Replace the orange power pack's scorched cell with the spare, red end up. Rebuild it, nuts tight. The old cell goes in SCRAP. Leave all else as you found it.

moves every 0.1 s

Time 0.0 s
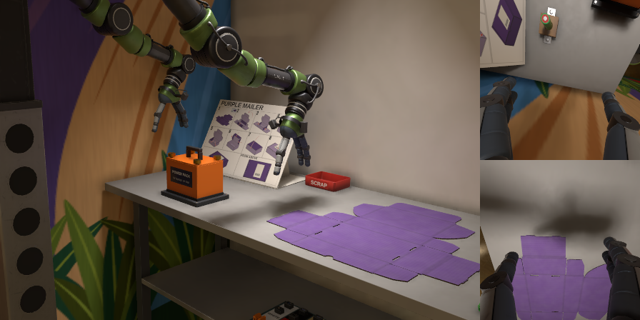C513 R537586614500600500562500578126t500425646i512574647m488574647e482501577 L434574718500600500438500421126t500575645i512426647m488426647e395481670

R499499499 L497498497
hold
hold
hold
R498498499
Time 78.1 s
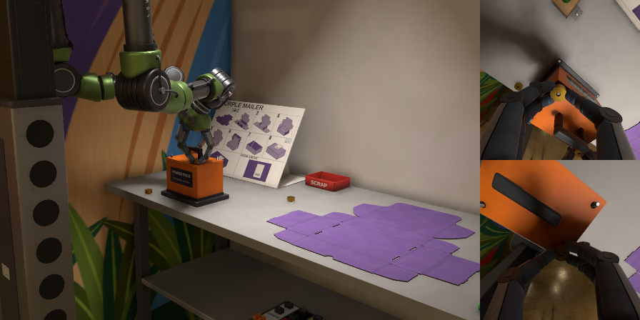C513 R466584629501600501600499494013t500485643i512515646m488515645e442526551 L459585665499600499599501490013t500515643i512485646m488485646e365526628

R499499499499489501500
L499499498501496499500t500485494i500513495m500512495
hold
hold
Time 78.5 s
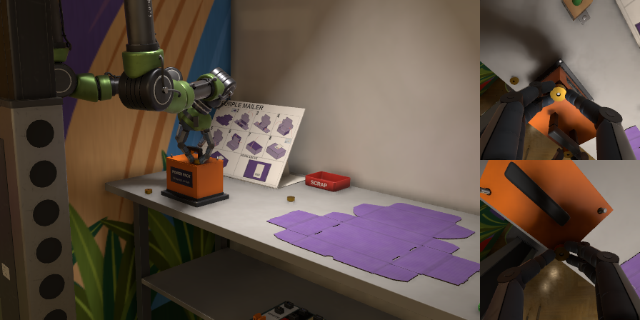C513 R466584629500600500600500503013t500485643i512515646m488516645e443526553 L459585665500600500600500500013t500515644i512484646m488485646e364526627

hold
R499499500500499500500t500512495i500490496m500490496 L499499498500499500500t500489496i500509497m500509497
R499499500500502500500t500504499i500496499m500496499 L499499498500502500500t500496499i500503499m500503499
R500499500500518500500t500499500i500501500m500501500 L499499498500518501500t500501500i500499500m500499500
R500499500501537500500t500498500i500502500m500502500 L499499498500537501500t500502500i500498500m500498500
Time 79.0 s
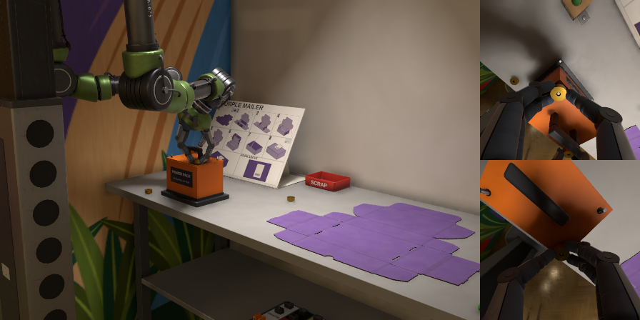C513 R466584629500600500600500503015t500484644i512515646m488516646e443526553 L459584665500600500600500499015t500516644i512484646m488485646e364526627

R500500500501552500500t500497500i500503500m500503500 L499499498500553500500t500503500i500497500m500497500
R499499500501560500500t500497500i500504500m500503500 L499499498500560499500t500503500i500496500m500496500
R499499500500563500500 L500499498499563499500
R499499500500564500500t500497502i500498501m500497501 L500499499499564499500t500503501i500503500m500502500
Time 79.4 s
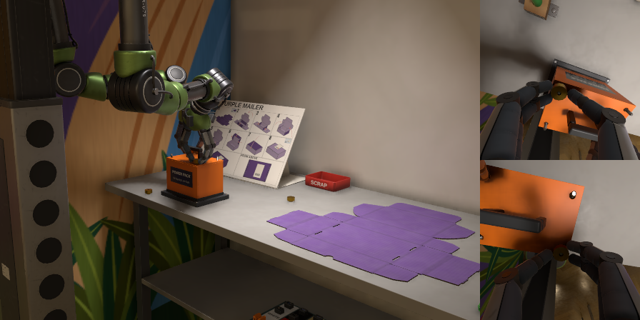C513 R466584629501600499583499444023t500480644i512519646m488520646e438526544 L458585665499600500581501441023t500520644i512479646m488481646e370526631

R500499500501564500500m500497501 L500499499499564499500t500498500
R500499500501561500500t500498501m500496500 L500499499499561499500t500499501i500502500m500501501
R499499500502545500500t500508497i500495498m500495498 L499498499499545500500t500497501i500498500m500501501
R499499500502523500500t500517494i500489496m500490496 L500498499499524500500t500501500i500501500
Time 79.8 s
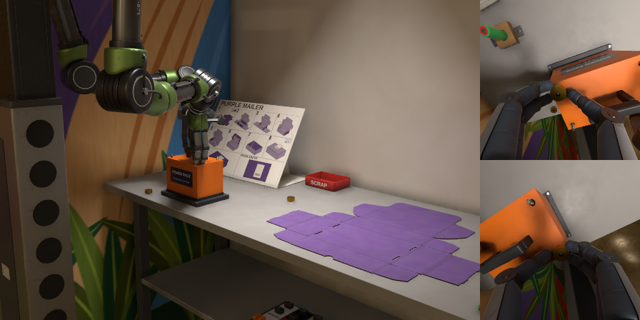C513 R467584629500600499532499405021t500479645i512517647m488517646e434525535 L458585665500600500529500404021t500520645i512481646m488482647e379524637

R499499500501493500500t500522491i500484493m500485494 L500499499500493500500t500493497i500508498m500507497
R498499499500466499500t500517493m500485494 L500499500500467500500t500485493i500514495m500513494
R498499499500449499500t500517493i500484494m500484494 L499500500500449500500t500482492i500517494m500517493
R498498499501440500500i500485494 L500499499500440500500i500514494
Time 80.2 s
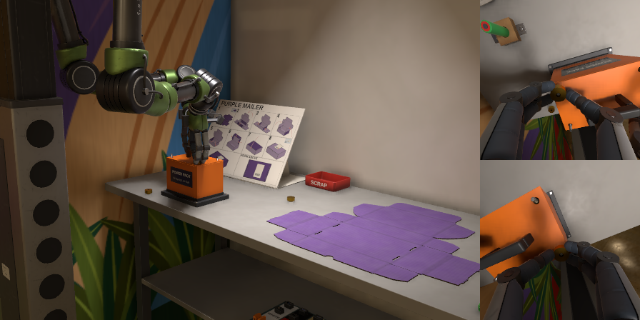C513 R467584629501600499550499414015t500483644i512515646m488516646e435525537 L459585665500600500547500412015t500516643i512485646m488484646e377525635

R498499499501437501500 L499498499500437500500i500514495
R498498498500436501500 L499498499500435499500t500484493i500513495
R498498498500436501500 L499499499500435499500
R499498498500439501500t500513495i500489496m500489496 L499499499500438499500t500488495i500509497m500512496
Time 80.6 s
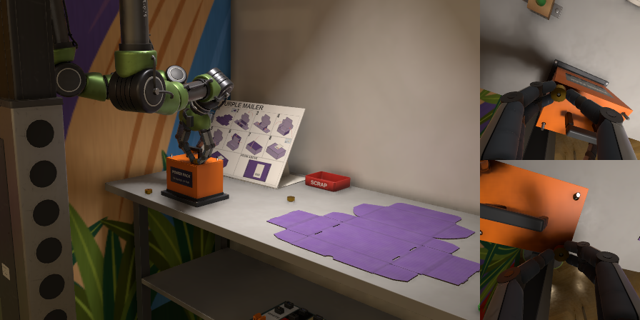C513 R466584629501600500594499465015t500483644i512515646m488515646e440526547 L459585665499600500592501461014t500516643i512486645m488484646e368526629

R499498499500454501500t500505499i500496499m500496499 L500498499500454498500t500496499i500503499m500504499
R499499499499476501500t500499500i500501500m500501500 L500498498500476498500t500501500i500499500m500499500
R499499499499507500500t500498500i500502500m500502500 L499499498500506499500t500502500i500498500m500498500
R499499500500534500500t500497500i500503500m500503500 L499499498500533500500t500503500i500497500m500497500
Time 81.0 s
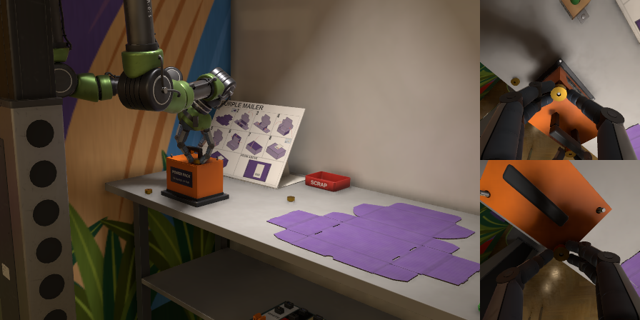C513 R466584629500600500600500499019t500481644i512517647m488518646e443526552 L459584665500600499600500495019t500519644i512483646m488483646e364526627

R500499500500552500500t500497500i500503500m500503500 L499499498500551500500i500497500m500497500
R500500500501560500500m500503500 L500499498500560499500
R500499500501562500500i500504500m500503500 L500499498500563498500t500501500i500497500m500497500
R499499500501563500500t500502501i500497500m500496500 L500499499499564498500t500500502i500503501m500504501
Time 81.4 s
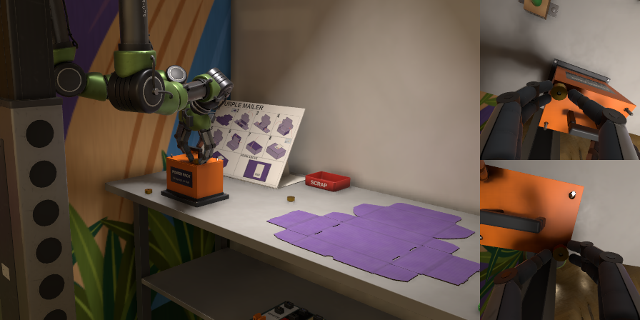C513 R467584629501600499583499444025t500479644i512520647m488521646e438526544 L458585665499600500581501441024t500521644i512480646m488480646e370526631

R499499500501564500500i500496500m500496500 L500499499499564499500t500499502
R499499500501561500500t500503501m500496500 L500498499499561500500t500498501m500504500
R499499500502545500500t500502500m500499500 L500498499499545500500t500499500i500501499
R499499500502524500500t500509497i500493498m500493498 L500499499499524500500t500493497i500507497m500506497
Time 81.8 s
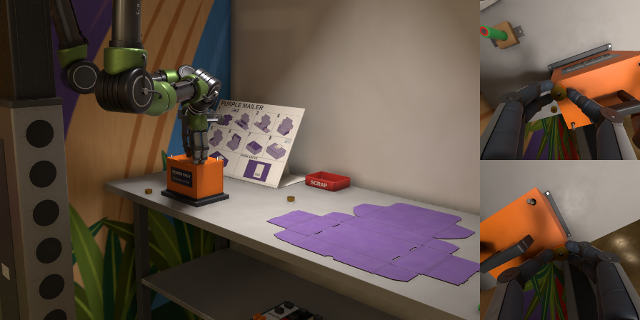C513 R467584629500600499532499405019t500481646i512517647m488517646e434525535 L459584665500600500529500404020t500520645i512481647m488483647e380524637

R499499500501493500500t500515494i500488496m500488496 L500499499500493500500t500486494i500512495m500512495
R499499499500466500500t500511496i500490497m500490497 L500499499500466500500t500484493i500514495m500514495
R498499499500448500500t500509497 L500499499500448500500t500486494i500514495m500514495
R498499499501440500500t500508497i500493497m500494498 L500499500500440500500t500489496i500512496m500512496
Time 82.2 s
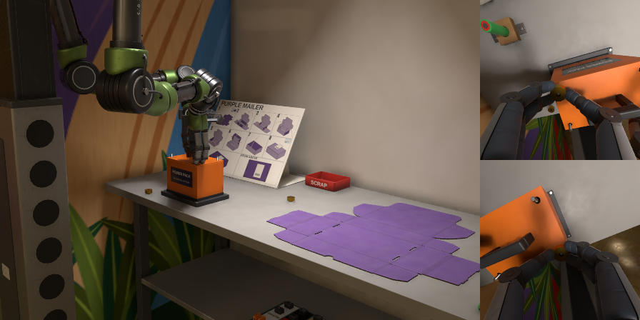C513 R467584629501600499550499414014t500484645i512515646m488515646e435525538 L459585665500600500547500412013t500515643i512484646m488485646e377525635

R498499499501437501500t500507498i500494498 L500498500500437500500t500488495m500512495
R499499499500436501500t500505498i500496498m500496499 L499498500500436499500t500487494i500512495m500512495
R499499499500436501500i500496499 L499499499500436499500
R499499499500439501500t500504499i500497499m500498499 L499499499500439499500t500490496i500508497m500509497
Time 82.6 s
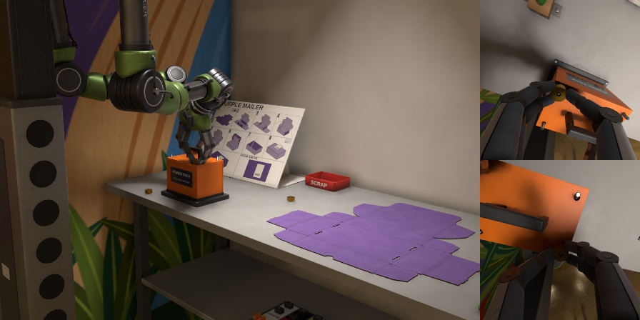C513 R466584629501600500594499465015t500483645i512515646m488515646e440526547 L459585665499600500592501461013t500516643i512485646m488486646e368526629

R499499499500455501500t500502500i500499500m500499500 L500498499500454499500t500497499i500503499m500503499
R499499499500476501500t500499500i500501500m500501500 L500498499501476498500t500501500i500499500m500499500
R499499500500507500500t500498500i500502500m500502500 L499499499501507499500t500502500i500498500m500498500
R499499500500533500500t500497500i500503500m500503500 L499499498501533499500t500503500i500497500m500497500
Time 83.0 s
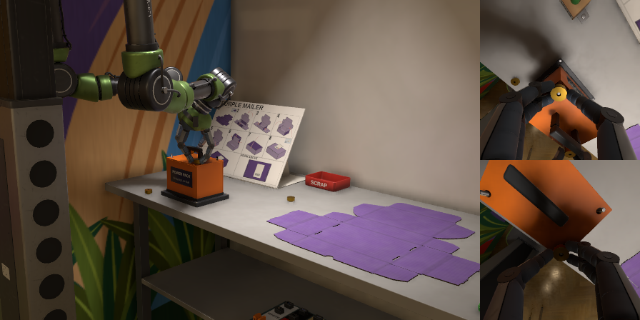C513 R466584629500600500600500499018t500482645i512516646m488517646e442526552 L459585665500600499600500495017t500518644i512483646m488484646e364526627

R500499500500551500500t500496500i500504500m500504500 L499499498500551500500t500503500i500496500m500496500
R500500500500560500500t500496500i500506500m500506500 L500499498500559499500t500503500
R500499500500563500500t500496500i500505500 L500499499499563499500
R499499500501564500500t500504500i500496500m500496500 L500499499499564499500t500499502i500503501m500503501
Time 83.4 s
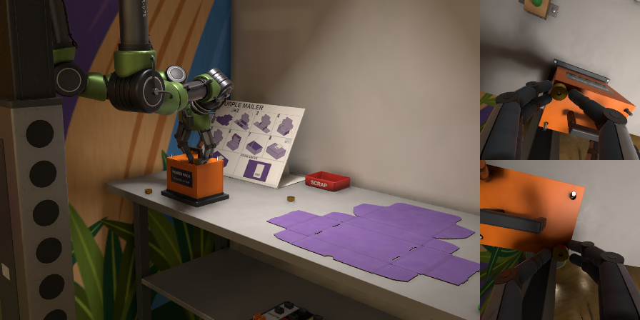C513 R467584629501600499583499444028t500477645i512522646m488522646e438526544 L458585665499600500581501441024t500522644i512479646m488481646e370526631

R499499500501564500500t500504500i500495500m500496500 L500499499499564499500
R499499500501561500500t500504500m500496500 L499498499499561499500t500498501i500504500m500503500
R499499500502545500500i500499500m500499500 L499498499499545500500t500499500i500501500
R499499500502523500500t500508497i500494498m500494498 L500498499499524500500t500495498i500504498m500505498
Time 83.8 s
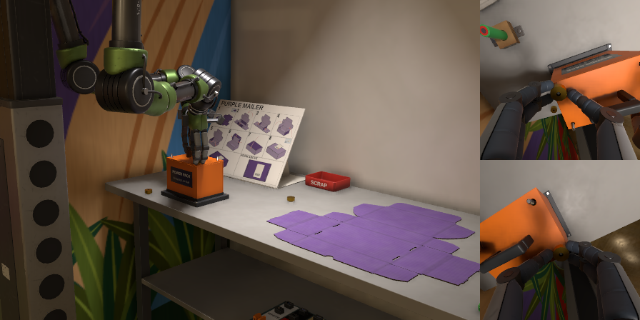C513 R467584629500600499532499405020t500481645i512517647m488518646e434525535 L458584665500600500529500404020t500520645i512482647m488483647e379524637

R499499500501493500500t500515494i500488496m500488496 L500499499500493500500t500489496i500509497m500510497
R499499499500467500500t500519491i500484494m500484494 L500499499500467500500t500484493i500514494m500514494
R498499499500449500500t500517492 L500499499500448500500t500485493i500515494m500515494
R498499499501440500500t500517493 L500499500500440500500t500485494m500515494
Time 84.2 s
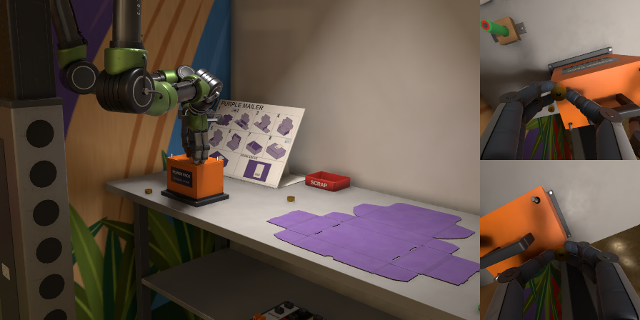C513 R467584629500600499543499410014t500484644i512515646m488516646e435525538 L458585665500600500540500409015t500516644i512483646m488485646e377525635

R498499499501436500500 L500499500500437500500t500485494i500515495
R499498499500436501500t500516493i500487495m500487495 L500499500500436500500t500486494i500514495m500513495
R499498499500436501500 L500499500500436499500t500487495i500512496m500511496
R499498499500439501500t500512496i500491497m500491497 L500499500501439499500t500490496i500509497m500508497
